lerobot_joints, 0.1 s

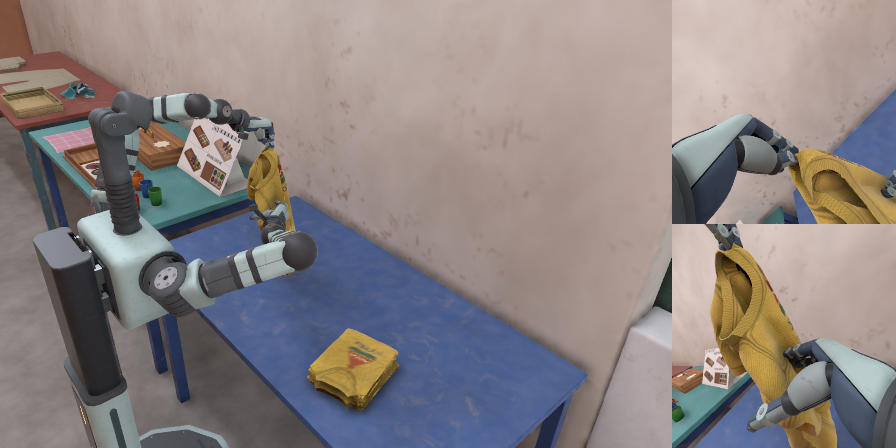R joints 118 38 51 122 -16 23 -6, 490 47 319, -1 95 -30, 99 6 15, 81, tips 12 -11 103, 18 88 105, 3 90 106, -11 90 103. L joints 156 17 65 89 68 -9 -19, 542 86 509, 34 0 -94, -94 1 -34, 0, tips 12 -35 104, 18 -42 105, 3 -39 105, -10 -38 102. Torso joints 734. Base. Camera -313 -1222 1151, 56 65 -51, 76 -64 2
{"right_j1.pos": 117.9, "right_j2.pos": 38.3, "right_j3.pos": 50.6, "right_j4.pos": 122.0, "right_j5.pos": -16.4, "right_j6.pos": 22.7, "right_j7.pos": -6.0, "right_grip.pos": 100, "right_thumb_x.pos": 12.3, "right_thumb_y.pos": -10.5, "right_thumb_z.pos": 103.2, "right_index_x.pos": 17.7, "right_index_y.pos": 87.5, "right_index_z.pos": 104.8, "right_middle_x.pos": 3.1, "right_middle_y.pos": 89.7, "right_middle_z.pos": 105.6, "right_ring_x.pos": -10.7, "right_ring_y.pos": 90.0, "right_ring_z.pos": 102.6, "left_j1.pos": 155.9, "left_j2.pos": 17.5, "left_j3.pos": 65.3, "left_j4.pos": 88.6, "left_j5.pos": 68.1, "left_j6.pos": -9.0, "left_j7.pos": -19.5, "left_grip.pos": 0, "left_thumb_x.pos": 11.8, "left_thumb_y.pos": -34.7, "left_thumb_z.pos": 104.5, "left_index_x.pos": 18.2, "left_index_y.pos": -41.7, "left_index_z.pos": 105.4, "left_middle_x.pos": 2.8, "left_middle_y.pos": -39.1, "left_middle_z.pos": 104.7, "left_ring_x.pos": -10.5, "left_ring_y.pos": -38.2, "left_ring_z.pos": 101.9, "t1.pos": 734.2, "forward.pos": 0.0, "left.pos": 0.0, "turn_left.pos": 0.0}

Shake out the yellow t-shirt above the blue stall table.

{"right_j1.pos": 117.9, "right_j2.pos": 38.4, "right_j3.pos": 50.6, "right_j4.pos": 122.0, "right_j5.pos": -16.4, "right_j6.pos": 22.7, "right_j7.pos": -6.0, "right_grip.pos": 100, "right_thumb_x.pos": 12.4, "right_thumb_y.pos": -10.6, "right_thumb_z.pos": 102.8, "right_index_x.pos": 17.6, "right_index_y.pos": 89.4, "right_index_z.pos": 103.9, "right_middle_x.pos": 3.2, "right_middle_y.pos": 89.3, "right_middle_z.pos": 105.4, "right_ring_x.pos": -10.6, "right_ring_y.pos": 90.2, "right_ring_z.pos": 102.5, "left_j1.pos": 156.0, "left_j2.pos": 17.5, "left_j3.pos": 65.3, "left_j4.pos": 88.6, "left_j5.pos": 68.1, "left_j6.pos": -9.0, "left_j7.pos": -19.4, "left_grip.pos": 0, "left_thumb_x.pos": 19.0, "left_thumb_y.pos": -74.6, "left_thumb_z.pos": 77.4, "left_index_x.pos": 14.3, "left_index_y.pos": -15.0, "left_index_z.pos": 89.2, "left_middle_x.pos": 5.2, "left_middle_y.pos": -27.2, "left_middle_z.pos": 97.4, "left_ring_x.pos": -10.3, "left_ring_y.pos": -37.6, "left_ring_z.pos": 102.6, "t1.pos": 734.3, "forward.pos": -0.1, "left.pos": -0.1, "turn_left.pos": 0.0}
